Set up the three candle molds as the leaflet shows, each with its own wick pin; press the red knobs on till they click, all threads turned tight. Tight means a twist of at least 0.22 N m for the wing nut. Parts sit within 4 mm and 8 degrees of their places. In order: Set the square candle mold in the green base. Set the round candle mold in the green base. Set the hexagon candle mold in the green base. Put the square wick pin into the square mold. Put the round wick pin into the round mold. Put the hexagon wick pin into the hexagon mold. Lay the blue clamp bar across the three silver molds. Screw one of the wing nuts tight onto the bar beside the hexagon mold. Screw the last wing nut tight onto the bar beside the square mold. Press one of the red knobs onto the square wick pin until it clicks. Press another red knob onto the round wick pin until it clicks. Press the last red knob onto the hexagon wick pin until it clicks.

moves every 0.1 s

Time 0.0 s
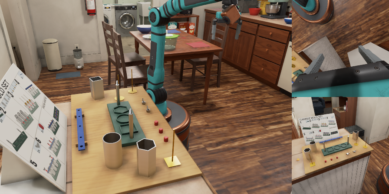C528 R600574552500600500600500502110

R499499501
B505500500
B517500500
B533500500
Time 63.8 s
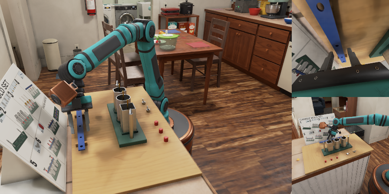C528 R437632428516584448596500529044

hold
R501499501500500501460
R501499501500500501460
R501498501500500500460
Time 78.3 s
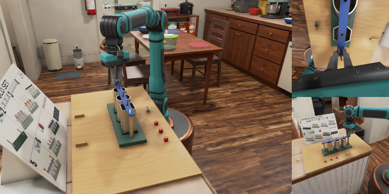C528 R467604481501600500412501452017

R500500502501567500500
R500500502501549500500
hold
hold
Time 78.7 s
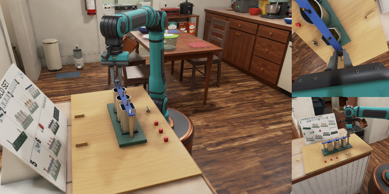C528 R467604481501600500401501510017

hold
hold
R501500502500501500500
hold
hold
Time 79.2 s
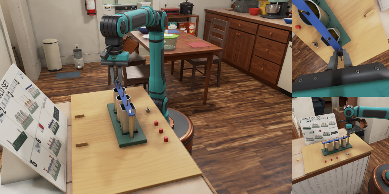C528 R467604481501600500401501513017

hold
R501499501500500500500
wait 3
R501499501500500500513
hold
hold
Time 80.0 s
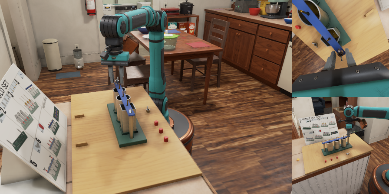C528 R467604481501600500401501513030

hold
R500498501500492500516
R500497502500471500500
R500496502500450499500
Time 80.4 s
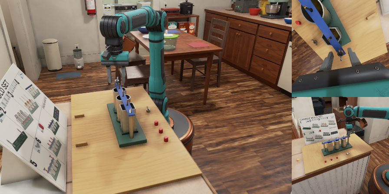C528 R467604481501600501400501496046

R501496502500435499500
R501497501499430500500
R501498500499428500500
R501499501499428500500
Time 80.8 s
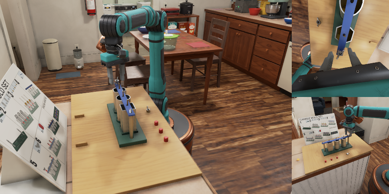C528 R467603481501600501432502427046

R501499501499428500500
R501499501499429500500
R501499501498429500500
R501499501498429500500
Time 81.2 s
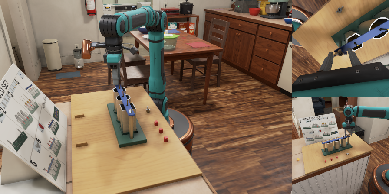C528 R467604481501600501506501400046

R500499501498428500500
R500498501499428500500
R501498501499428500500
R501498501499428499500
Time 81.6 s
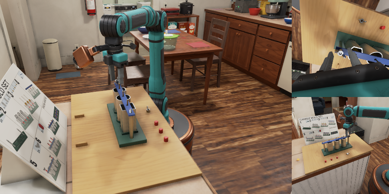C528 R467603481501600501577500436046

R501499501499428499500
R500499502499429499500
R501499501499429499500
R501499501499429499500
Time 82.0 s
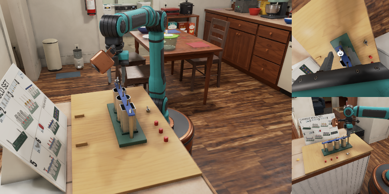C528 R467603481501600501599499512046

R501498501499428499500
R500499501499428499500
R501498501499428499500
R501499501499428499500
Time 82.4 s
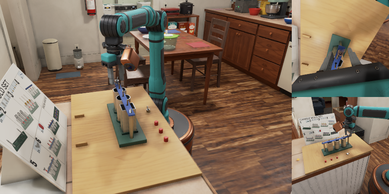C528 R467603481501600501559499581046

R501499501499428499500
R501499501499429499500
R500499501500429499500
R500498501500429499500
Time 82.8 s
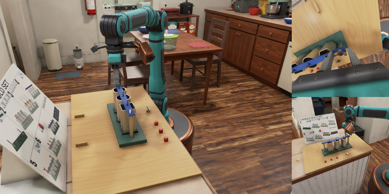C528 R467603481501600500482500598046

R500499501500428500500
R501499501499429500500
R501499502500444500500
R501498502500467500460
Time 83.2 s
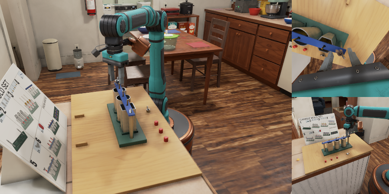C528 R467603482501600500420501560046

R501498501501486500460
R501499501500496500460
R501499501500500500479
hold
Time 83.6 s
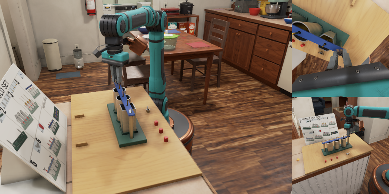C528 R467603481501600501416501555016

R500499501500517500500
R500499501500538500500
R500499501501558500500
R500499501501568501500
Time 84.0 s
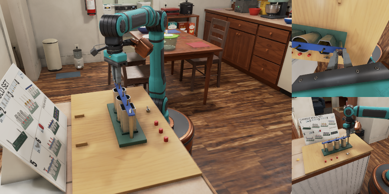C528 R467603481501600501446500584016

R500499501501571501500
R501499501500572501500
R501499501500572501500
R500499501500572501500
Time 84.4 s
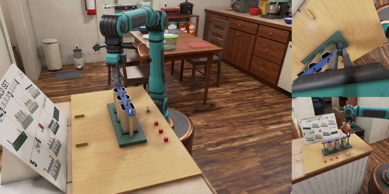C528 R467603481501600501524499597016

R500499501500572501500
R500499501500572501500
R500499501501572501500
R500499501501572501500
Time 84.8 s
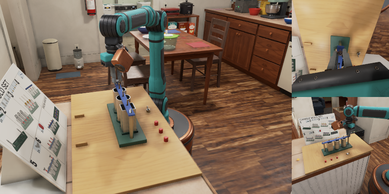C528 R467603481501600501587498549016

R500499501501572501500
R501499501501572501500
R501499501501572501500
R501499501501571501500
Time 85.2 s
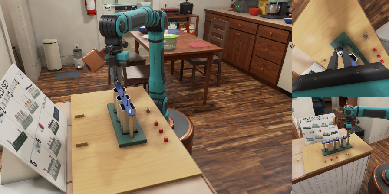C528 R467603481502600501595498469016

R501499501501571502500
R500499501501571502500
R500499501502572501500
R501499501501572501500
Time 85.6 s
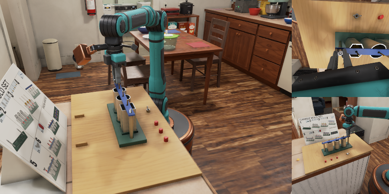C528 R467604481501600500543499410016

R501499501502572501500
R501499501502572501500
R501499501502572500500
R501499501501572500500
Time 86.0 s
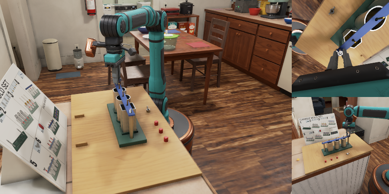C528 R467604481501600500464501407016

R501499501501572500500
R501499501501572500500
R501499501501572500500
R501499501501571500500
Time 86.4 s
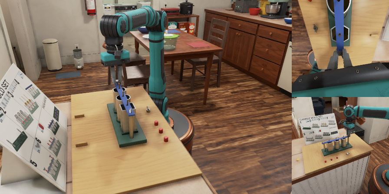C528 R467604481500600500407501463016

R501499501501566500500
R501499501501547500500
hold
hold
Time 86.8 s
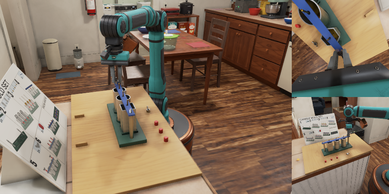C528 R467604481501600501401500512016

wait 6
R501499502
hold
hold
R501499502500500500514
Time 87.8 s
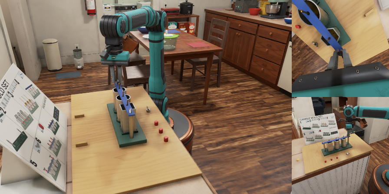C528 R467604481501600501401501513016

hold
hold
R501499501
R501499501500495500516
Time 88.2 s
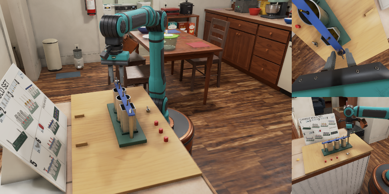C528 R467604482501600501401501513040

R501499501499476500500
R501499501499454500500
R501499501499437499500
R501499501499430500500
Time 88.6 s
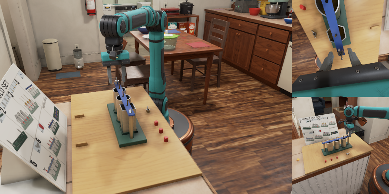C528 R467604482501600501407502464046

R501499501499429500500
R501498501499428500500
R501498501499428500500
R500499501499428500500
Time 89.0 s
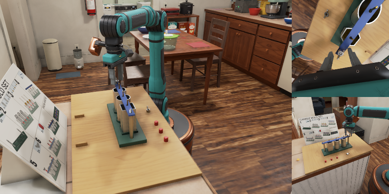C528 R467604482502600501463501407046

R500499501499428500500
R501499501499429500500
R501499501499429500500
R501499501498428500500
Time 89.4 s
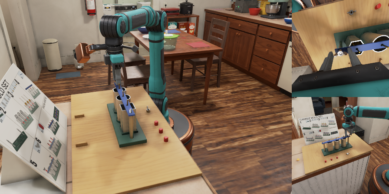C528 R467604482501600501542501409046

R501498501498428499500
R501498501498428499500
R501498501499429499500
R500499501499429500500
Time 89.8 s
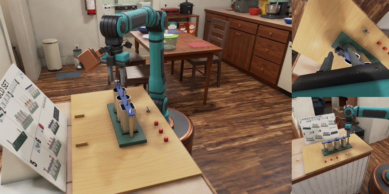C528 R467604482501600501595499468046

R500499501499428500500
R501499501499428499500
R501499501499428499500
R501499501499428499500
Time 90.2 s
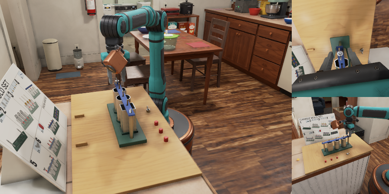C528 R467604481501600501588499548046

R501499501499428499500
R501498502499429499500
R501498502499429499500
R500498501500429499500
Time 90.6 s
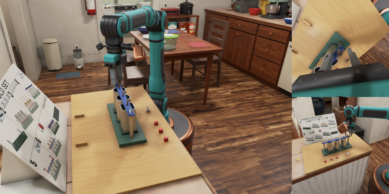C528 R467604482501600500526500597046

R500499501500428499500
R500499501500428499500
R501499501500428499500
R501499501499428500500
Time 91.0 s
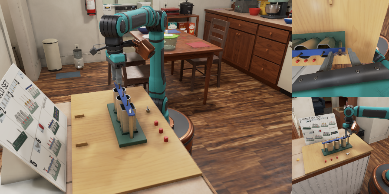C528 R467604482501600501447500585046

R501499501499441500500
R501499501500462500500
R501499501500483500460
R501499501501495500460
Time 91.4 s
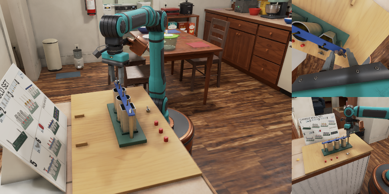C528 R467604482501600500416501555026

R501499501500499500464
hold
hold
hold
R501498501500513500500
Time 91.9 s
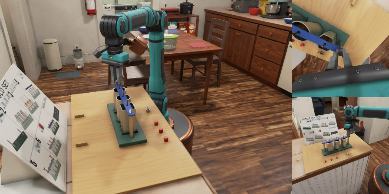C528 R467604482501600501416501554016

R501498501500534500500
R501499501501555501500
R501499501501566501500
R501499501501570501500
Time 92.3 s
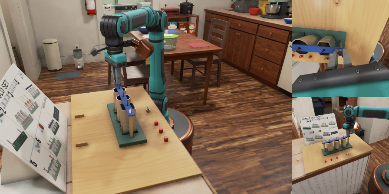C528 R467604482501600501452499587016

R501498501500571500500
R501498501500572500500
R501498502500572501500
R501498502500572501500
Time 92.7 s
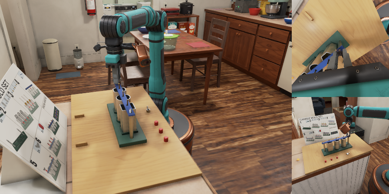C528 R467604481501600501530499595016

R501498502501572501500
R501498502501572501500
R501498502501572501500
R501498502501572501500
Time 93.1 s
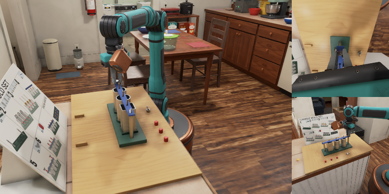C528 R467604481501600501590499543016

R501498502501572501500
R501498502501571501500
R501498502501571501500
R501498502501571501500
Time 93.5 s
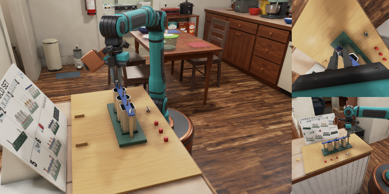C528 R467604481501600500593499464016

R501498502502572501500
R502498502502572501500
R502498502502572500500
R502498502501572500500
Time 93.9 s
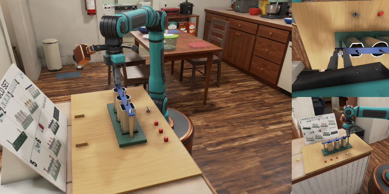C528 R467604481501600500538500407016

R502498502501572500500
R502498502502572500500
R502498502502572500500
R502498502502571500500
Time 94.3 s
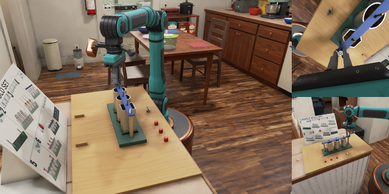C528 R467604482501600500458500409016

R502498501501571500500
R502498501501571500500
R502498501501572500500
R502498501501570499500
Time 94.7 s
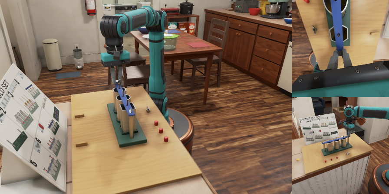C528 R467604482500600500405500467016

R501498501500552499500
R501498501500529499500
hold
hold
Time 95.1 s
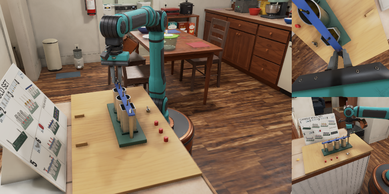C528 R467604482501600501401501512016

R501498501500501500500
hold
hold
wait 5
R501497501500500500514
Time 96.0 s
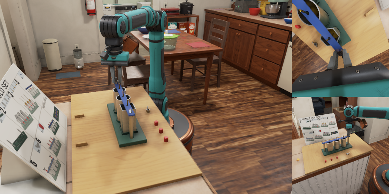C528 R467604482501600501401501513016

hold
hold
R501499501
R501499501500490500516
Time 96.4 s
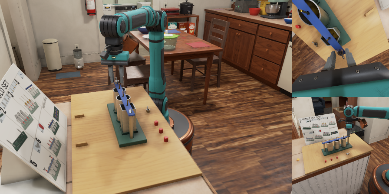C528 R467604482501600501401501512040

R501499501499469500500
R501499501499448500500
R501499501499434500500
R501499501499429500500
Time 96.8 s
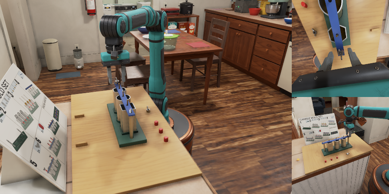C528 R467604482501600501409501458046

R501499501499428500500
R500499501499428500500
R500499501499428500500
R501499501499428500500
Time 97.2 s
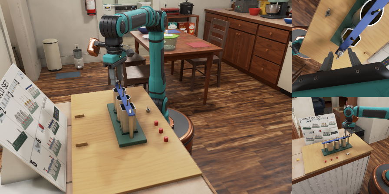C528 R467604482501600501469501405046

R501498501499429500500
R501498501499429500500
R501498501499429500500
R501499501498428500500
